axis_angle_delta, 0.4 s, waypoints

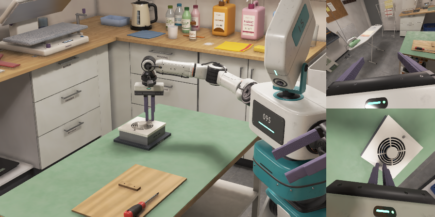R 334 -693 81, 0 0 -100, 92 -40 0, 14. L 402 492 426, 85 -26 -46, -34 -94 -9, 128. Base. Camera 1040 1417 993, -32 -88 -36, -94 35 -1

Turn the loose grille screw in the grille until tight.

right position: 0.1 0.0 0.0; rotation: 0.00 0.00 1.00 54.6
left position: 0.1 -0.1 0.0
base: 0.0 0.0 0.0
